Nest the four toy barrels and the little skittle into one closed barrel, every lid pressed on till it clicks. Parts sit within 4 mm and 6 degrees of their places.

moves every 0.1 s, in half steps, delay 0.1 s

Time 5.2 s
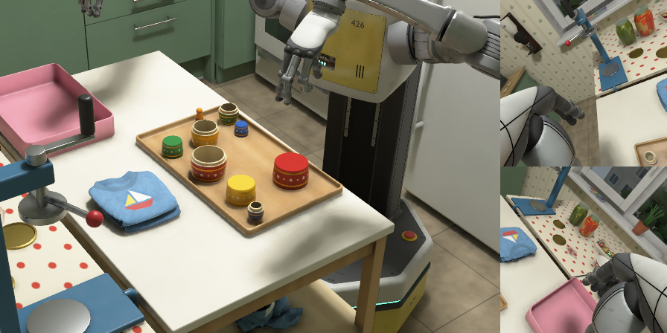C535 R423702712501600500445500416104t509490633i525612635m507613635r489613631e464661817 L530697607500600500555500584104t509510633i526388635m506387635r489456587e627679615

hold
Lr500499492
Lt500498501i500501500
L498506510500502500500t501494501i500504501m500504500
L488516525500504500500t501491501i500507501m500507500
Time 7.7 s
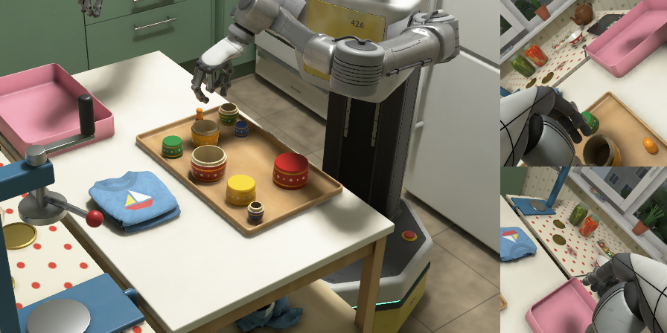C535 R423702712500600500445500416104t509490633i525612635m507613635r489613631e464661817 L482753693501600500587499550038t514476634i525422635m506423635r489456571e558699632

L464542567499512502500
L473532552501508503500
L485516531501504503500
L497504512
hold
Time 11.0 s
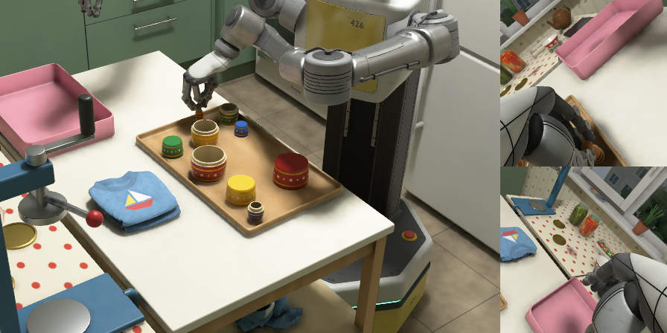C535 R423702712501600500445500416104t509490633i525612635m507613635r489613631e464661817 L477762703501600500589499545006t517458632i526434635m506438633r489455562e549705639

L524436445t501481493r500499498e548464459
L532464413t501480492i497515494m501508497r500499499
R503498499 L538488396t501480492
L541496394t501479491i497515494r500499500
L541500395t501479492
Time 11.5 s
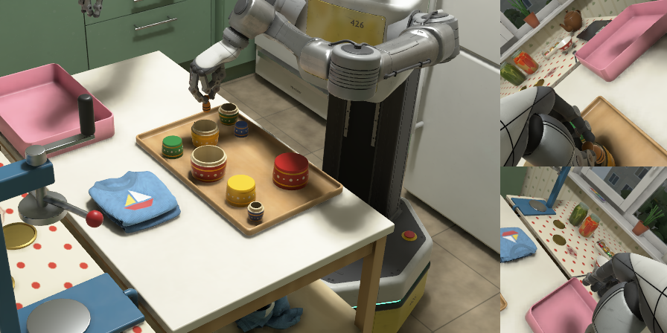C535 R423702712501600500445500416104t509490633i525612635m507613635r489613631e464661817 L485751680500600500589499545006t517459633i526435635m507439634r489454560e568702624

L541502395t501480492i497514495
L541502395t501481492m500507497
L541500395t501482493e591506461
L541500395t501482493i497513495m500506497e591504468
L541500395t501483494e591506472
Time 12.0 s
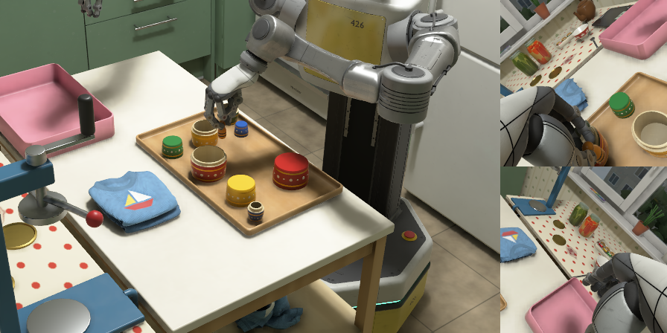C535 R423702712501600500445500416104t509490633i525612635m507613635r489613631e464661817 L494752655501600500589499545006t517459633i526435635m507439634r489453560e592704612

L539500394t501483494m500506498e585508478
L539500394t501483494i498513496e580504485
L541500395t501483494i498512496
L541500395t501484494m500505498
L541500395t500486495i497510497
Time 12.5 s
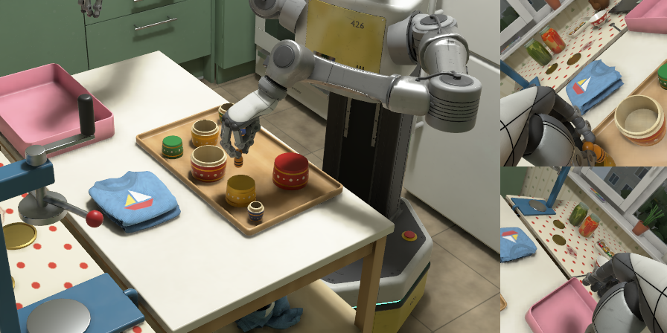C535 R423702712501600500445500416104t509490633i525612635m507613635r489613631e464662817 L505752623501600500589499545006t517459633i527435635m507438635r489453560e614706608

L539504403t500487495i497509497m500504498
L530512423t500488496
L519518449t500489496i498509497m500503499
L511512476t500489496i498510496
Lt500489496
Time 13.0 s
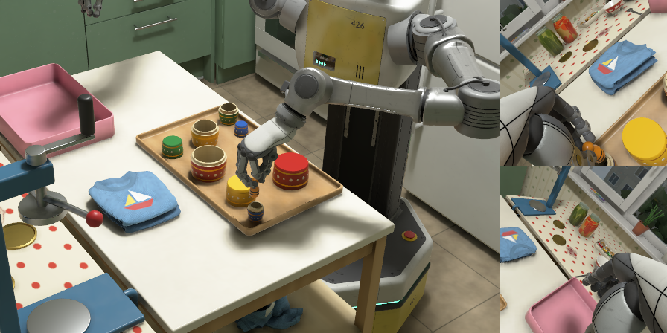C535 R423702712501600500445500416104t509490633i525612635m507613635r489613631e464662817 L512755606501600501589499545007t517460633i526435635m506438635r489453560e623708608

Lt500489496
L502498501t500487495m500504498
L502500501t501485495i497511497m500505498
L503510499499500502500t501485494i497511496
L505520498t501484494i497512496m500505498
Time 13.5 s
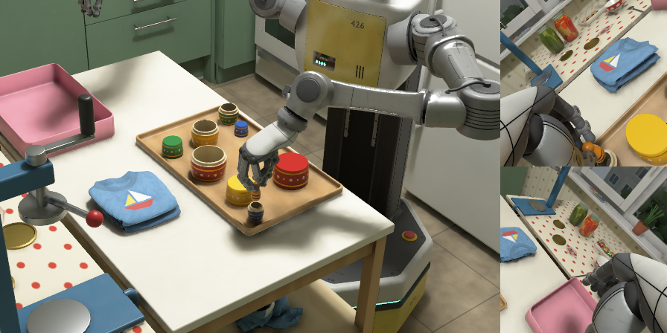C535 R423702712501600500445500416104t509490633i525612635m507613635r489613631e464662817 L512756605501600500589499545007t517459633i526435635m506438634r489453560e624709608

L505526498t501485494
L502526501t501485495
L502526501t500485495e498510499
L502526501t500485495m500504498
L502520501t500486495i498511496
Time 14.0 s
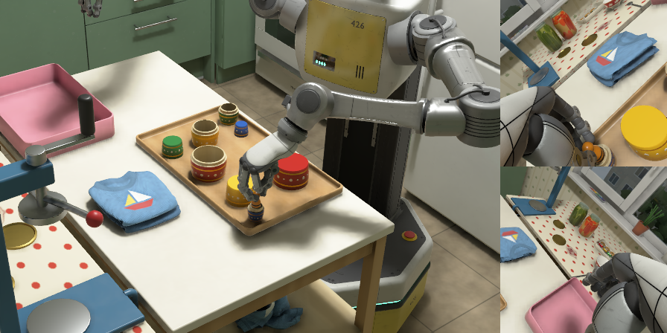C535 R423702712501600500445500416104t509490633i525612635m507613635r489613631e464662817 L512763605500600500589500545007t517460633i526435635m506439634r489453560e624712607

L502516501t500487495i498510497
L502510501t500487495i498511496m501503499
L502506501t500487495
Lt500487495
Lt500487495
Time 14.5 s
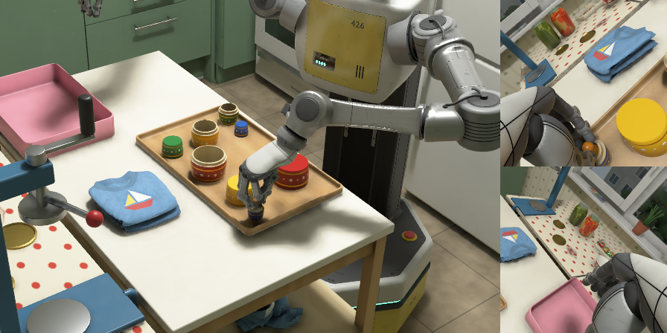C535 R423702712501600500445500416104t509490633i525612635m507613635r489613631e464662817 L512767605500600500589500545007t517460633i526435635m507438635r489453560e624714607

Lt500487495
Lt500486495
Lt500489496i498508497m500503499
Lt500496499i499503499m500501500
Lt500501500i500499500m500499500
L502496501
L502492501t500501500m500499500
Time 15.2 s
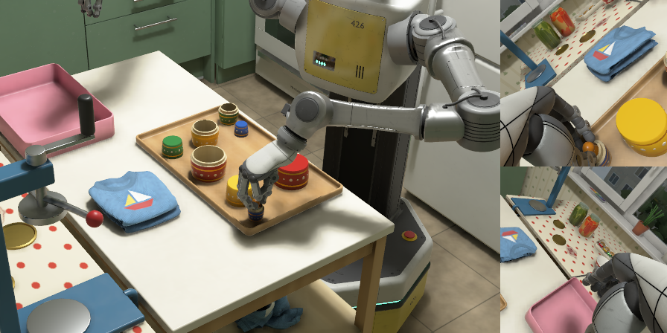C535 R423702712501600500445500416104t509490633i525612635m507613635r489613631e464662817 L512766605500600500589500545010t517462634i526433636m507437635r489453560e624714607

L503476504i500499500m500499500
L503458512t500502500i500497500m500497500
L497456543t499507500i500493500m500491500r500501503
L495466577t498511500i499491500m500489500r500503506
L491484600t498513501i499490500m500488501r500503507
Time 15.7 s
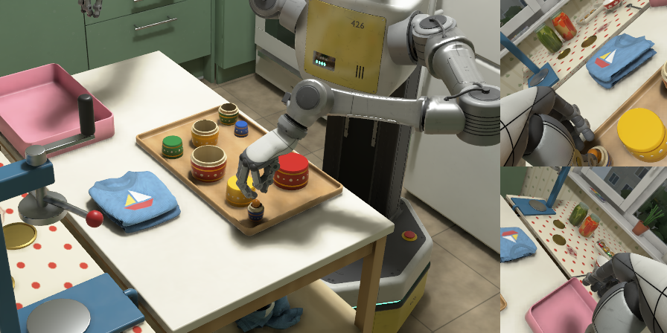C535 R423702712500600500445500416104t509490633i525612635m507613635r489613631e464662817 L511758614500600500589500545025t515468634i526426636m507428635r489455563e622710607

L489500608t498512501i500490500m500489501r500502507
L491508608502502501500t498509500i500493500m500492500e456506499
L493510609m500495500r500500503e448506502
L492510611e436510505
L490512610e424510511
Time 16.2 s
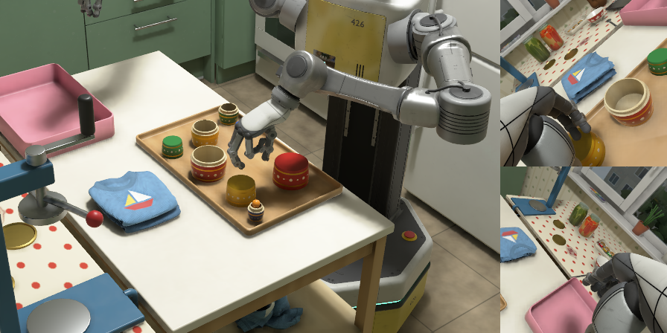C535 R423702712500600500445500416104t509490633i525612635m507613635r489613631e464661817 L509760640499600500589501545048t513481634i526416636m507417635r489457570e609712608

L491510608t500501500
L491510608
L491510608
L491510608
L492510607
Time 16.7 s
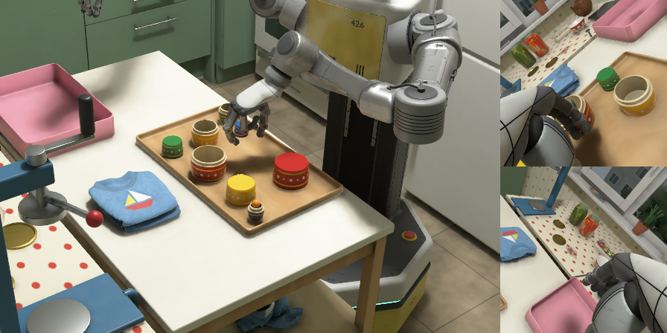C535 R423702712500600500445500416104t509490633i525612635m507613635r489613631e464661817 L505763672499600500589500545049t513482634i526416636m507416636r489457571e585714614

L492508602e407498542
L494506583e424500539
L496504560e446502530
L501502531
hold
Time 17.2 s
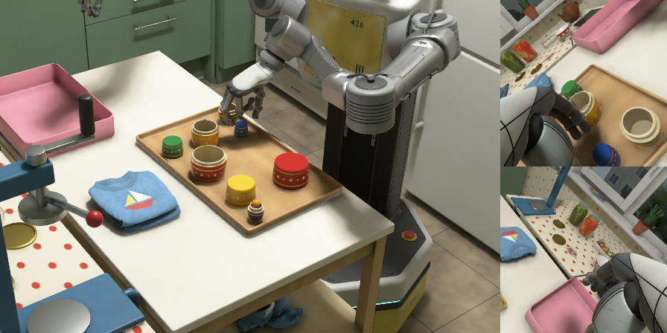C535 R423702712500600500445500416104t509490633i525612635m507613635r489613631e464661817 L503765691500600500589500545049t513482634i526416636m507416636r489457571e567715623

hold
hold
L501512498t500498500i500502500m500502500
L500526496498500499500t501495500i500506500m500506500
L500530496t501492500i500509500m500509500
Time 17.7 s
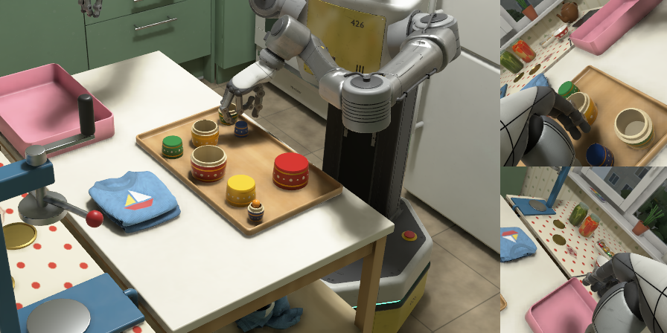C535 R423702712501600500445500416104t509490633i525612635m507613635r489613631e464661817 L503768691500600500589500545045t514480634i526419636m507419636r489457571e568717623

L501528498t502490500i500510500m500510500
L502520501t502490500i500507500m500510500
L502512501t501492501i500506500m500506500
Lt500501500i500502500m500501500
Lt501488496i499509497m500505497r500500499
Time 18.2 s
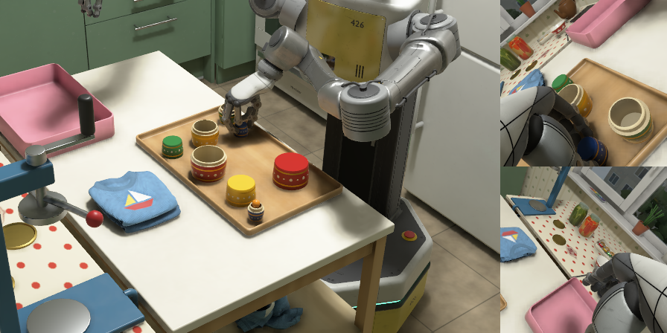C535 R423702712501600500445500416104t509490633i525612635m507613635r489613631e464661817 L503773690500600500589500545026t515471635i526428636m507430636r489457571e568720623

Lt502474490i498515495m500511494r500500497
Lt503469488i498516494m499513494
Lt503466486i497518494m499514494r500500497
Lt503466486r500500497
Lt503467486i497519493r500500497
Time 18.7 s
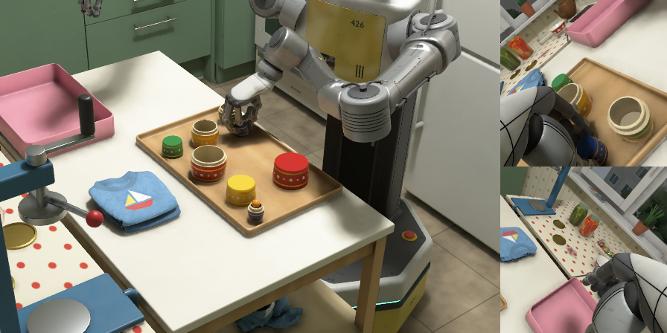C535 R423702712501600500445500416104t509490633i525612635m507613635r489613631e464661817 L503773690500600500589500545023t515469633i526429635m506431634r489457567e568720623

L503498499t503468487r500499497
L503488488t503469488i497519494r500499497
L506478474t502471489m500513494r500499497
L509474444t502474491i497517495m500511496r500499497
L511474417t501482494i497513496m500507497
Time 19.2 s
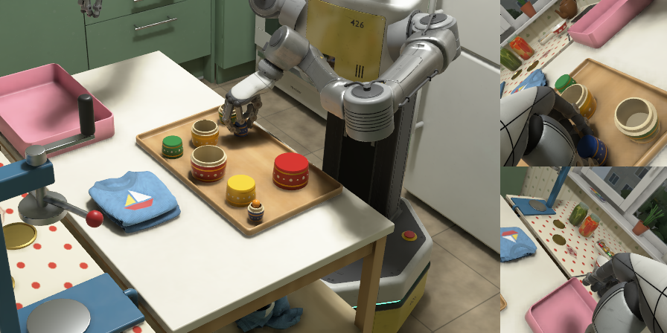C535 R423702712501600500445500416104t509490633i525612635m507613635r489613631e464661817 L504770686500600500590500545023t515469633i527428636m506432635r489455562e573718619

L514474400t501483495r500499498
L514474396t501481494i497514496m500508497r500498499e595476463
L513474398t501476492i497516495m500510496
L513474398t502472489i497518494m500511495
L512476395t502471489m500512495
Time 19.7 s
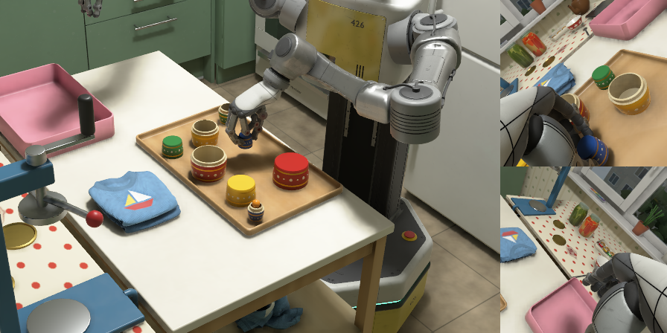C535 R423702712501600500445500416104t509490633i525612635m507613635r489613631e464661817 L506764660500600500590500545023t515469633i526428635m506432635r489453560e598713610

L512476395t503468488i497521493m500515494
L514476396t503468488i497522493
L514474396t503468488i497521493e562480496
L514474396t502469488m500513494e554480499
L513474398499498502500t502471490i497518494m500512495e544482501
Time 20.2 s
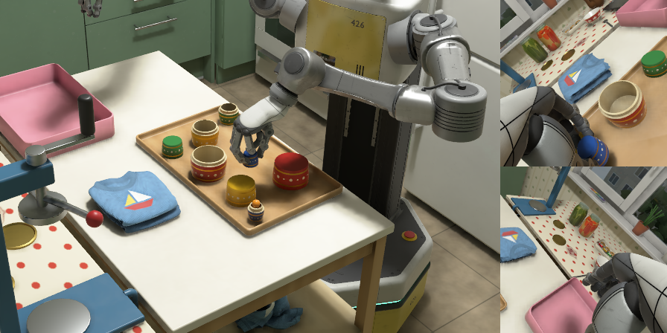C535 R423702712501600500445500416104t509490633i525612635m507613635r489613631e464661817 L509757628500600500590500545022t515469634i526429636m506432635r489453560e616708608

L515476399t502473490m500511495
L512480404t501474491i497517495m500511496
L512494424t501475492m500510496
L509506449t501475492i498516495
L506506474t501476492m500509496
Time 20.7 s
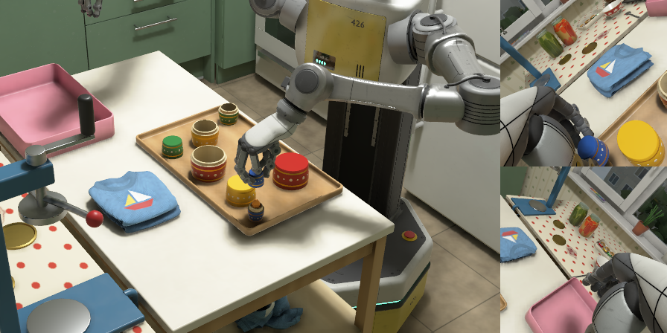C535 R423702712501600500445500416104t509490633i525612635m507613635r489613631e464661817 L512754607500600500589500545023t515470634i526429636m507432635r489453560e624706608

Lt501477493
Lt500485496i497512497m500505498
Lt500485496i497511497
Lt500484496
Lt500484496
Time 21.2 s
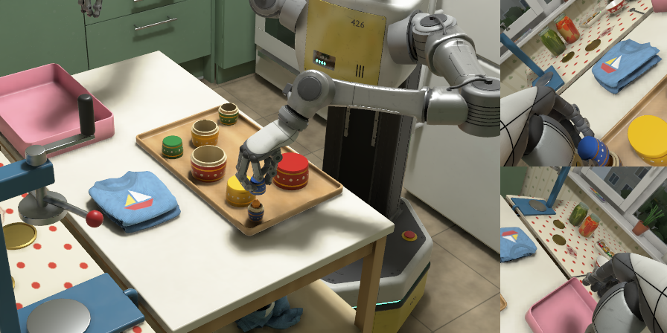C535 R423702712501600500445500416104t509490633i525612635m507613635r489613631e464661817 L512754605500600500589500545023t515470634i526429636m507432635r489453560e624707608

L501500503t500484495
Lt500483495
Lt500483495
Lt500482495i498512496
Lt500481495i498513496m500506498
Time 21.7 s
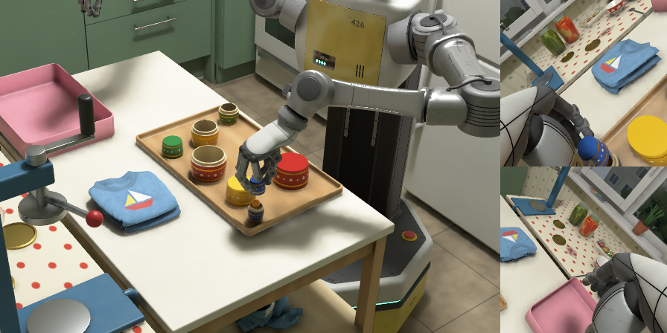C535 R423702712501600500445500416104t509490633i525612635m507613635r489613631e464661817 L512755605500600500589500545023t515470634i526429636m507432635r489453560e624707608

Lt500481495
L503500499t500481495
L501502494501500498500t500481495
L501506494t500482495i498512496
L502514496t500482495m500505498
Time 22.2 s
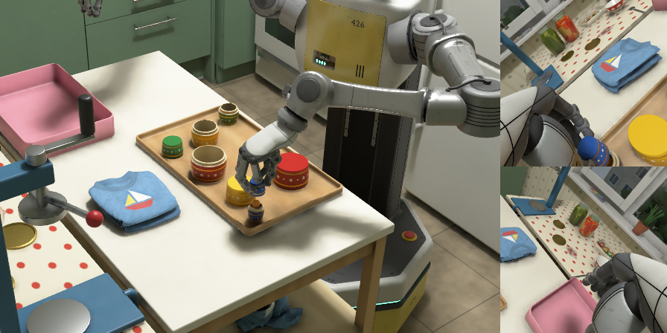C535 R423702712500600500445500416104t509490633i525612635m507613635r489613631e464661817 L511755604501600500589499545023t515470634i526429636m507432635r489453560e623707608

L503526499t500482495
L502534501t500483495
L502532501t500482495
L502526501t500482495
L502518501t500482495
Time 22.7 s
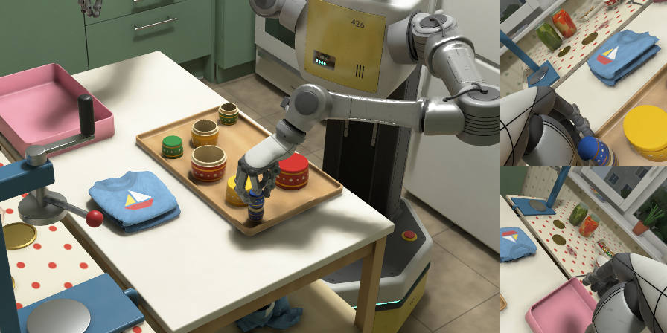C535 R423702712501600500445500416104t509490633i525612635m507613635r489613631e464661817 L511764604501600500589499545023t515470634i526429636m507432635r489453560e623712607

L503516504t500482495
L503518504t500482495
L502518501t500482495
L503520499t501479493i497513496m500506498
L503520499t501475492i497515496m500508498
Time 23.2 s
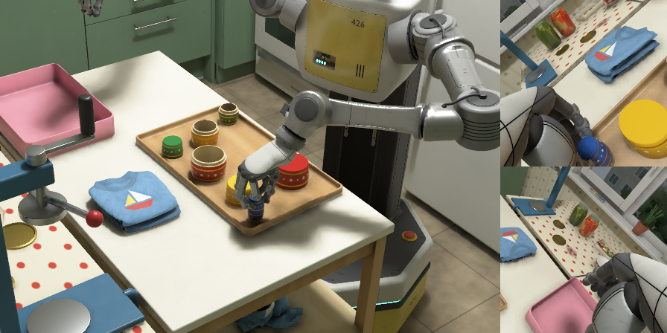C535 R423702712500600500445500416104t509490633i525612635m507613635r489613631e464661817 L511766604500600499589500545023t515471634i526430635m507433635r489453560e623714607

L504520502t502470490i497517495m500510497
Lt503467488m499514494
L504514500t503468488
L504504500t503469489e500494500
L504486500t503470489m500513494e497484501
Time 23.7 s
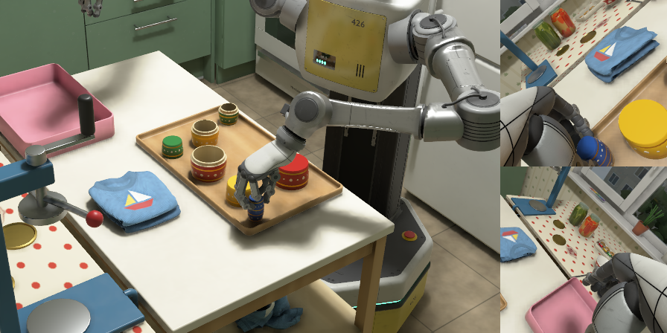C535 R423702712501600500445500416104t509490633i525612635m507613635r489613631e464661817 L511766604500600500589500545023t515470634i526430636m506433635r489453560e623714607

L504462502t503471490i498516495e499470502
L499440515500502500500t502476492i498515495m500510495
L497428539t501482495i498512497m500508497
L492440565500504500500t501483496i497511497m500507497
L488468587500506500500t501483496
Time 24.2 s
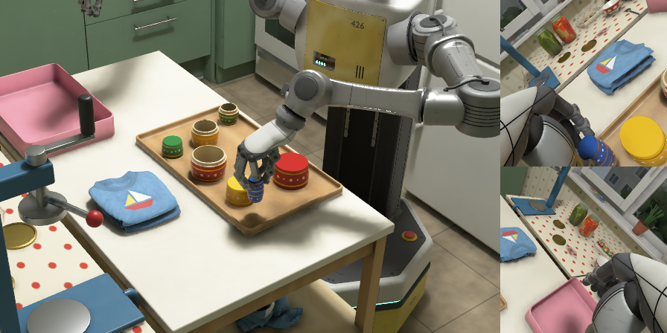C535 R423702712500600500445500416104t509490633i525612635m507613635r489613631e464662817 L510752614500600500590500543023t515470634i526429636m507433635r489453560e622705608

L485490601t502481495i497512496
L484496605500504500500t502480494i498513496m500508497
L484496605500506500500t502478493m499509496
L485498606502506501500t502478493
L485498606502506501500t502478493e438492509
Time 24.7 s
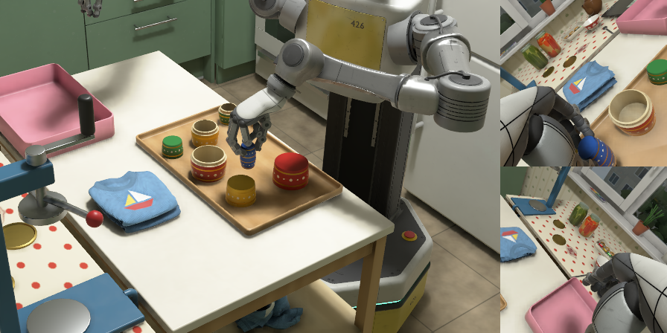C535 R423702712501600500445500416104t509490633i525612635m507613635r489613631e464662817 L505751642500600500592500539022t515470634i527429636m506434634r489453560e609705609

L484498605501506498500t502478493i497514496m500508497
L484498605501506498500t502478493
L485500606502506501500t502478493
L486498604502506501500t502479493
L486498604t502479494
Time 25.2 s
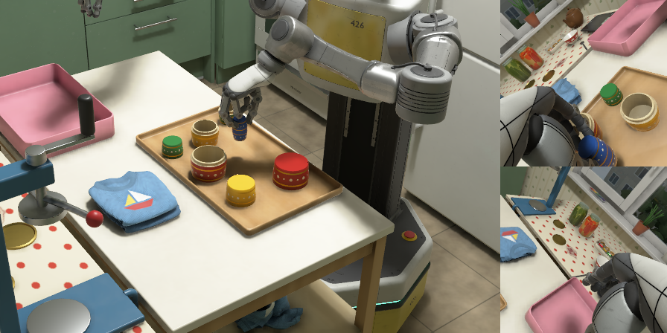C535 R423702712500600500445500416104t509490633i525612635m507613635r489613631e464661817 L501751668500600500594500535022t515470634i526429636m506434635r489453560e589702613

L485498606500504500500t502480494m501507497
L485498606500506500500t502480494e413484543
L484498603502506501500t502480494
L486500600502506501500t502480494
L488502587t502481494
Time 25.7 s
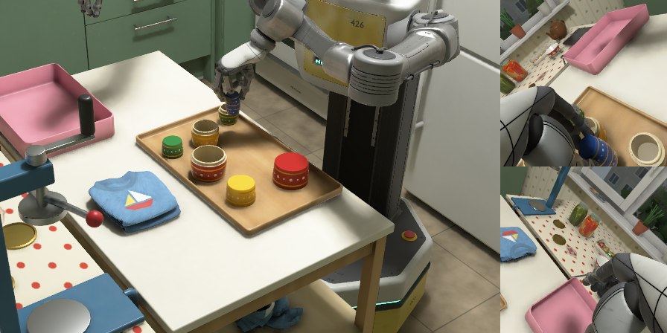C535 R423702712500600500445500416104t509490633i525612635m507613635r489613631e464661817 L497752696501600500595499530022t515470634i526429636m507434635r489453560e566699625

L491506566500504500500t502481494m500506497
L496506540t502481494
L501502516t502484496i498512496m500505498
Lt501487497i498511497m500504499
Lt501487497
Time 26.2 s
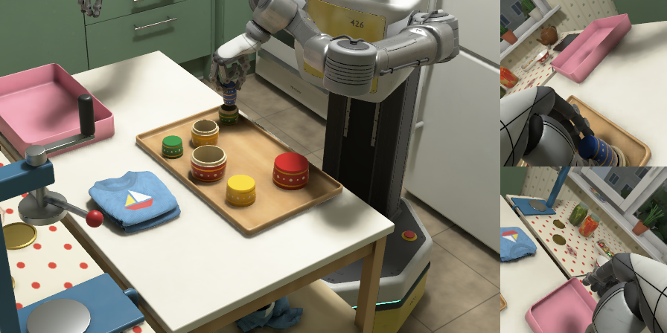C535 R423702712500600500445500416104t509490633i525612635m507613635r489613631e464661817 L495753705501600500596499529022t515470634i526429636m507434635r489453560e558699631

L502498501t502485496
Lt502485496
hold
Lt502486496i498510497m500503498
L502500496
L498502490499500502500
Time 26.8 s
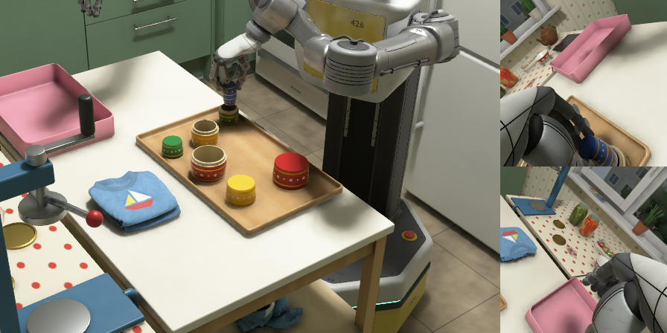C535 R423702712501600500445500416104t509490633i525612635m507613635r489613631e464661817 L495753705501600500596499529023t515470634i526429636m507433634r489453560e559699631

L498506490t502485496i498511497m500504499
L500512496t502483495i498512496m500505498
L502520501t502483495
L503528504t502483495
L504532502t502483495
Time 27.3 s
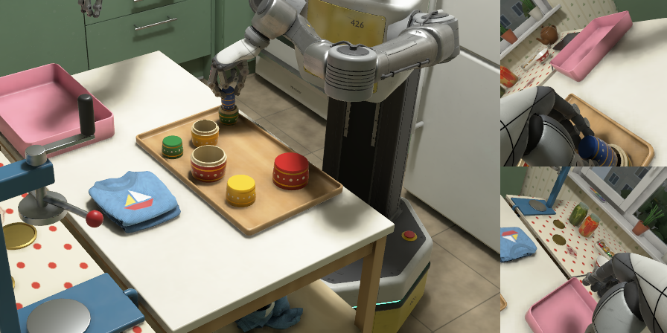C535 R423702712501600500445500416104t509490633i525612635m507613635r489613631e464661817 L494757704500600500596500529022t515470634i527429636m507434635r489453560e558703630

L504534502
L504530502t502482495i497513496
L504522502
L502512501
L502506501
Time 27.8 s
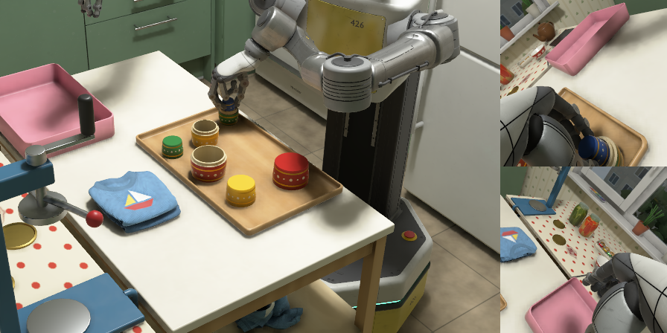C535 R423702712500600500445500416104t509490633i525612635m507613635r489613631e464661817 L494764704500600500596500529022t515470634i526429636m507434634r489453560e558708630

Lt503479494i498514496m500507498
Lt503476492i497516495m500508497
Lt504473491i497517495m499509497
Lt504473491
L504502500t502486496i499509497m500505498
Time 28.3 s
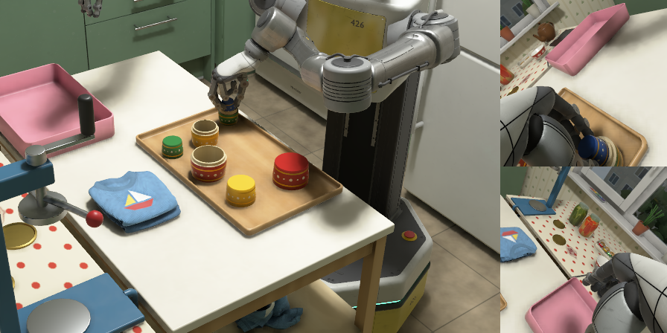C535 R423702712500600500445500416104t509490633i525612635m507613635r489613631e464661817 L494764704500600500596500529022t515470634i526429636m506434634r489453560e558708630

L503500499t500501500i501500500m501500500
L503500499501500498500i500499500m501499500
Lm500498500
L502498501t500500499i499499500m500498500
Lt500501500i500499500m500498500
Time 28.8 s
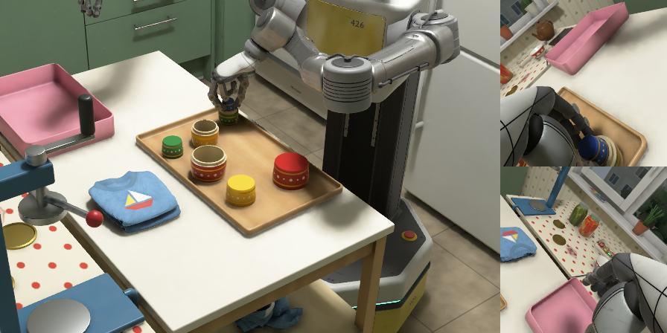C535 R423702712501600500445500416104t509490633i525612635m507613635r489613631e464661817 L495764704501600500596499529026t515472634i526427636m507432635r489453560e558708630

L502486501t499504500i500495499m500495500
L502464501t499508500i500492499m500489500r500502505e504468502
L490456484t498510500i499490500m500487501r500503507
L464466454t498510500i499490500m500487501r500503507
L444482431t498510500i500490500m500488500r500501506
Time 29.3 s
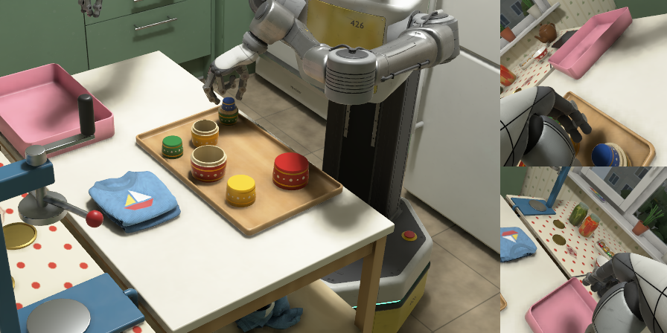C535 R423702712500600500445500416104t509490633i525612635m507613635r489613631e464661817 L491757700501600500596499529050t513483634i526416635m507418635r489456567e560703629

L434498420t499508500i500492500m500491500
L432508419t499504500r500500503
L432512419e509516491
L432512419m500499500e505514494
L434512420e498516499
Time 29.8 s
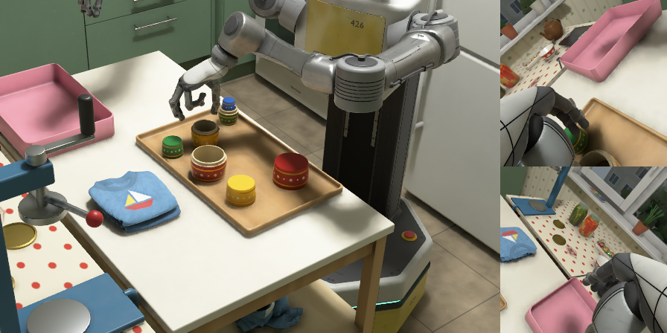C535 R423702712500600500445500416104t509490633i525612635m507613635r489613631e464661817 L470759676502600501596498529065t512490634i526408635m507409635r489456571e564706626

L444516431e495518502
L461522451
L480520473
L494510490
hold
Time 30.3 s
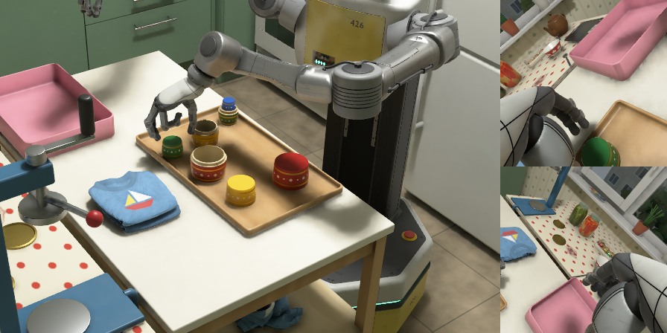C535 R423702712500600500445500416104t509490633i525612635m507613635r489613631e464661817 L462764667501600500596499529065t512490634i526408635m507408635r489456571e563710626

hold
L502498501
L502506501t501496500i500504500m500503500
L502518501499500502500t501493500i500507500m500507500
L502526501t502490500i500510500m500510500
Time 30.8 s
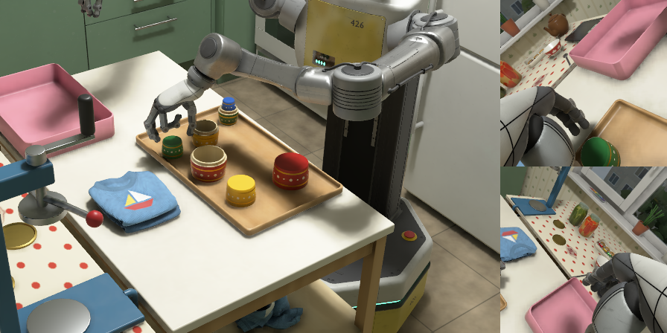C535 R423702712501600500445500416104t509490633i525612635m507613635r489613631e464661817 L462766667500600500596500529058t513486634i526412635m507412635r489456571e563711626

L501530503t502490500i500510500m500511500
L502524501t502490500i500511500m500511500
L502516501t501492500i500505500m500505500
L503508499t500495499m500502499
Lt501480495i499508498m500508497r500500497
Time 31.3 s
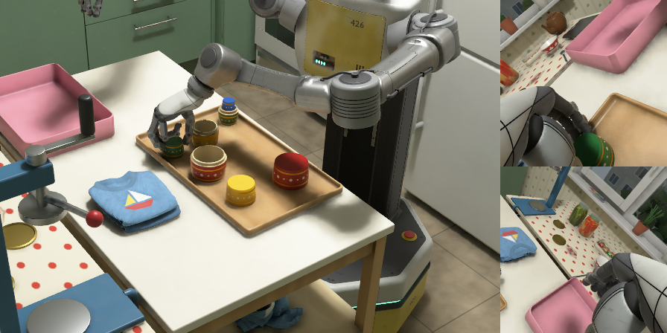C535 R423702712500600500445500416104t509490633i525612635m507613635r489613631e464661817 L462771667500600500596500529041t514479634i526421636m507421635r489456571e562715626

Lt503466489i498516495m499516494
Lt504463488i498518495m499517494r500500497
Lt504462487i497519495m500519494r500500497
Lt504463487r500500497
Lt504463487r500499497
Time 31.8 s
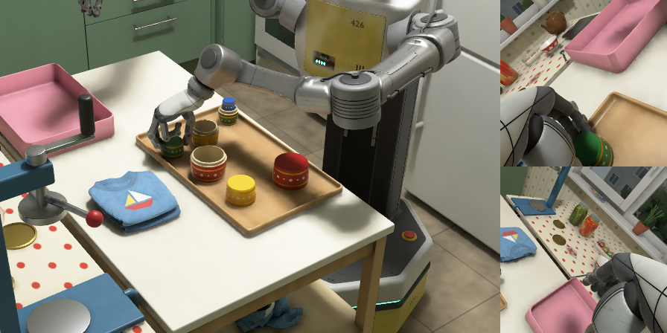C535 R423702712500600500445500416104t509490633i525612635m507613635r489613631e464661817 L462771667500600500596500529039t514477634i526422635m507422635r489456566e563715626

Lt504463488r500499497
L502494501t504464488m499518494r500499497
L502476501t503464488r500499497
L506452505t503466489i498518496m499517494
L514428513t503467490i498517496r500499498e504450500
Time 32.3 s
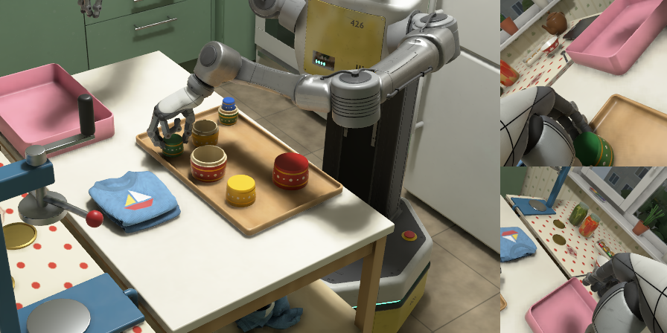C535 R423702712501600500445500416104t509490633i525612635m507613635r489613631e464661817 L462766668500600500596500529039t514477634i526422635m506422635r489455562e563712626

L529428532t503468490m500516495e503444504
L549444556t503469491r500499499
L562468571t503469491i498516496m500515495
L568480576t502470491
L569484579t502470491
